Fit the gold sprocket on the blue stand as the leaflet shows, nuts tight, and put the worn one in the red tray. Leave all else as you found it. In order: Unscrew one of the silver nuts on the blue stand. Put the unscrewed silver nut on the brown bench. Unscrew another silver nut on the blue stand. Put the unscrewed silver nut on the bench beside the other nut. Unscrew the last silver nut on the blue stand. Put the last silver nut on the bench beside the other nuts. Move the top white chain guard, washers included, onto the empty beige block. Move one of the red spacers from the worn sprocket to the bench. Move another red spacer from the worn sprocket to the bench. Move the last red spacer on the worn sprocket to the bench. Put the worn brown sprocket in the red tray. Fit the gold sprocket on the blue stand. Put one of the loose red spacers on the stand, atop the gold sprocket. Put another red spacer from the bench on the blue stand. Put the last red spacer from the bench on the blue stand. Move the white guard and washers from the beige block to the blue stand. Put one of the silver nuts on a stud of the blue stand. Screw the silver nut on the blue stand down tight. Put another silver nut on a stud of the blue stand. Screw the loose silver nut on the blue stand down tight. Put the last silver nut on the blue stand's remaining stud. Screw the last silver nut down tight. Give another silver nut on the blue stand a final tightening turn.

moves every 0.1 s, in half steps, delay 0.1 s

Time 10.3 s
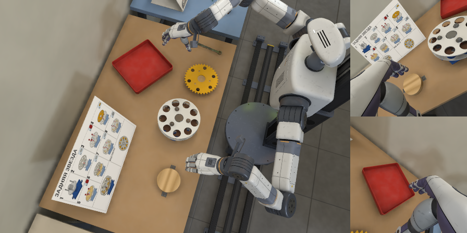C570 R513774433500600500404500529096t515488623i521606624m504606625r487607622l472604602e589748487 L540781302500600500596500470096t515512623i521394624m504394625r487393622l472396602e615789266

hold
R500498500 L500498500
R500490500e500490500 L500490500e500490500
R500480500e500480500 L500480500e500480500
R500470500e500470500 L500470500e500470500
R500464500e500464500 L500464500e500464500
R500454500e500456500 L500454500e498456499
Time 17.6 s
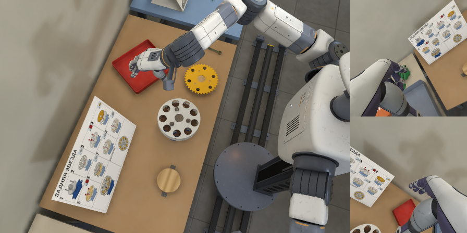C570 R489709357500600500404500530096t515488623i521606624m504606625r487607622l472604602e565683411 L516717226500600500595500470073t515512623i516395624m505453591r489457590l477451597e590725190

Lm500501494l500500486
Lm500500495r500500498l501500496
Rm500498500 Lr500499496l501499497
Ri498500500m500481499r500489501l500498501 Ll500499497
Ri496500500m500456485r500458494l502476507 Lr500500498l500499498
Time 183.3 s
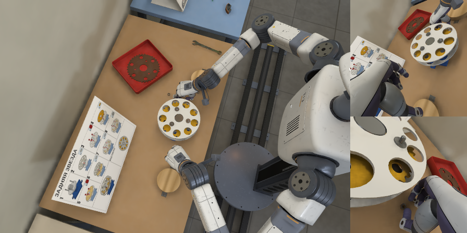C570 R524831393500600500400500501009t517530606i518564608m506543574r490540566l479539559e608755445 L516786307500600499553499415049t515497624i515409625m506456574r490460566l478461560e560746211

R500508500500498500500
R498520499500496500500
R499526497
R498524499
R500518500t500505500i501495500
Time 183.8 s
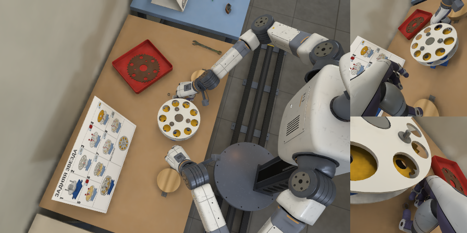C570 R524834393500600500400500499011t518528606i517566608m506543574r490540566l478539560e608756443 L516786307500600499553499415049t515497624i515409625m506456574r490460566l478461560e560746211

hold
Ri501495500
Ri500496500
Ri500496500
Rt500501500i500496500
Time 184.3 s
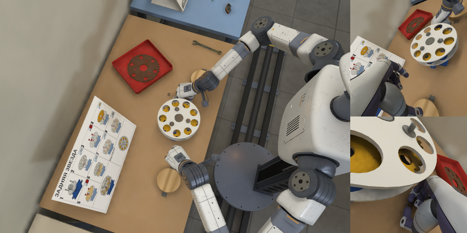C570 R524836393500600500400500499003t518533606i518560607m506543574r490540566l478539560e608757443 L516786307500600499553499415049t515497624i515409625m506456574r490460566l478461560e560746211

Rt500499500i500499500
Rt500501499i500498499m500500498r500500498l500500499
Rt501504498i501497498m500500497r500500497l501500497
Rm500500497r500500497
R500500500t501505498i501496498m500500497r500500497l501501497
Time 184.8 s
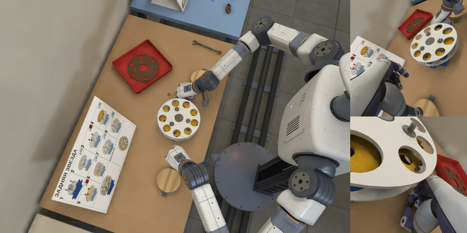C570 R524836393500600500400500500002t518534606i518558607m506543572r490540565l479539558e608757443 L516786307500600499553499415049t515497624i515409625m506456574r490460566l478461560e560747211

Rt500504499m500500497r500500497
R498498499i500495499m500500497r500500497l500500498
R498496499m500500497r500500497l500500498
R500488500t500505498m500500497l500500498
R500478500i501495498m500500497r500501497l500501498
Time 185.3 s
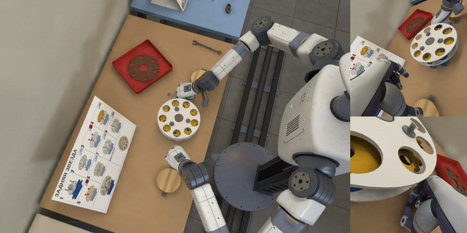C570 R524835393500600500400500499002t518534606i518558608m506543567r490540560l479540554e608757443 L516786307500600499553499415049t515497624i515409625m506456574r490460566l478461560e560747211

R499462502
R498442499i501494497m500501498l500501498
R500420500e497460524
R500402500m500501498r500501499l500501499e497452528
R495392492500498500500e491452523
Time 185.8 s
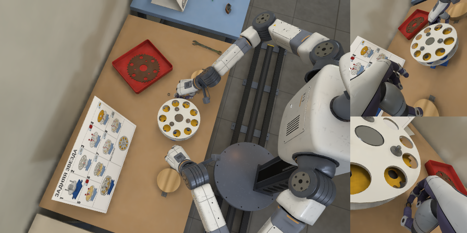C570 R524824393500600500400500500002t518534606i518558608m506544564r490541557l478541552e608752446 L516786307500600499553499415049t515497624i515409625m506456574r490460566l478461560e560746211

R490394478500494500500e481460512
R481416451500484500500r499501499e463470496
R471454421498470499500e444486477
R463484400499458497500
R458498394501454498500
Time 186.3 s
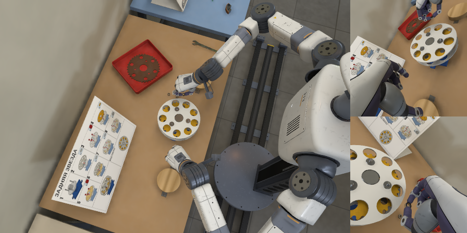C570 R521801383500600500401500488002t518534606i518558608m506545563r490542556l478542551e601743448 L516786307500600499553499415049t515497624i515409625m506456574r490460566l478461560e560746211

R459502395500454500500
R461504400499456502500
R467504416499462502500e443494451
R476502436499472502500e456490461
R485502460500482500500e474494474
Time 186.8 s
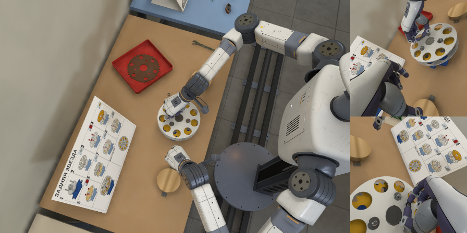C570 R510802358500600500413500451002t518534606i518558608m506545563r490542556l478542551e584743434 L516786307500600499553499415049t515497624i515409625m506456574r490460566l478461560e560746211

hold
R499500497
hold
hold
R500506500
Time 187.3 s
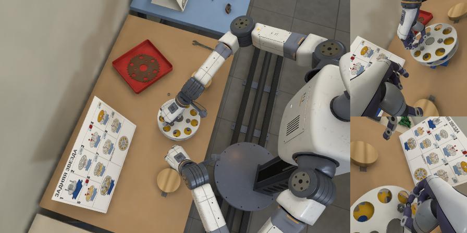C570 R509802353500600500417500444002t518534606i518558608m506545563r490542556l478542551e580742430 L516786307500600499553499415049t515497624i515409625m506456574r490460566l478461560e560746211

R500512500
R500518500
R498516499
R498512499
R500508500
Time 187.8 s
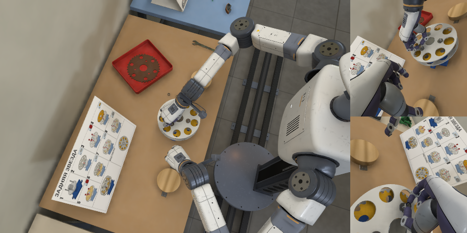C570 R508805353500600500417500444002t518534606i518558608m506545563r490542556l478542551e580744430 L516786307500600499553499415049t515497624i515409625m506456574r490460566l478461560e560746211

R500508500
R499508502
R500508500
R500508500500504500500
R502506501500522500500
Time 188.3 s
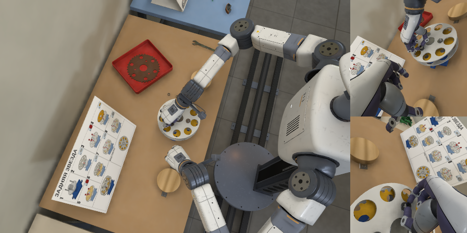C570 R508807353500600500417500445002t518534606i518558608m506545563r490542556l478542551e580745429 L516786307500600499553499415049t515497624i515409625m506456574r490460566l478461560e560746211

R502502501500542500500
R502502501500554500500
R502502501500556500500
R502502501500556500500e498526473
R502502501500552500500t501504499i501495498r500501500
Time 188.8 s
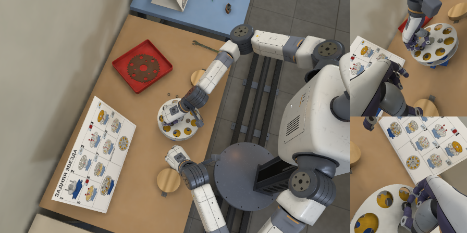C570 R509807353500600500403500476002t517534606i518558608m506545563r490542556l478542551e582751426 L516786307500600499553499415049t515497624i515409625m506456574r490460566l478461560e560746211

R500502500500534500500t500501499i500498499r500501500
R500502500500514500500t500499500i500501500r500499500
Rt500497500i500504500r500499500
Rt500495500i500505500
hold
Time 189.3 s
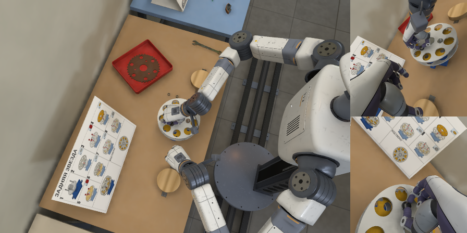C570 R509808353500600500400500501005t518532606i518560608m506545563r490542556l478542551e581754422 L516786307500600499553499415049t515497624i515409625m506456574r490460566l478461560e560746211

Rt500499500i499503500m500499503r500499502l500499502
Rm500499507r500499504l501498503
Rm500498507l501498506
Rm500500506r500499506l500500504
Rm500500505l500500503
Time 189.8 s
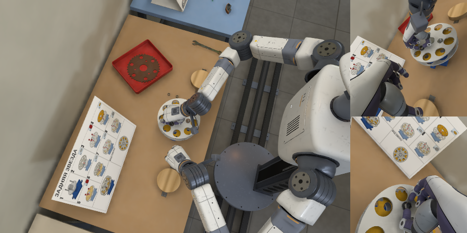C570 R509808353500600500400500501009t518530606i518564608m506543569r490541560l479540555e581754422 L516786307500600499553499415049t515497624i515409625m506456574r490460566l478461560e560746211

Rr500500504l500500502
Rr500500502
Rr500500502
R507500488l501500501
R520500468
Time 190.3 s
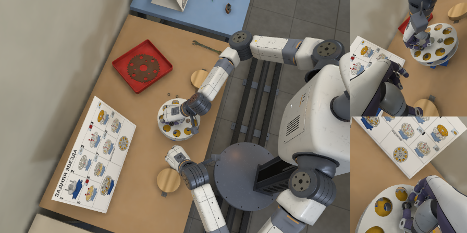C570 R509808353500600500400500501009t518530606i517564608m506543574r490540566l478540558e581754422 L516786307500600499553499415049t515497624i515409625m506456574r490460566l478461560e560746211

R525500487
R515500544l500499501
R491500572
R463502567504504500500e502480523
R454502537i499500499e480484490
